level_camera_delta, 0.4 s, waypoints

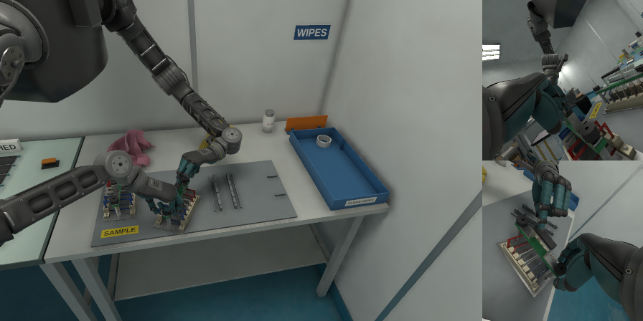R -195 669 573, -1 100 0, 99 1 15, 35, tips 15 22 124, 24 71 125, 7 72 125, -10 40 66. L -164 636 666, -49 70 -51, 49 71 50, 0, tips 21 -44 80, 17 -47 124, 6 -44 74, -10 -40 66. Base. Camera 1568, 3 63 77, 100 -5 0

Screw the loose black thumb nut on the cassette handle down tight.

R500500501500500500501t500500500i500501500m500500500r500500500 L499509502501500500500t500500500i504515493m501500501r500500500 B500500500
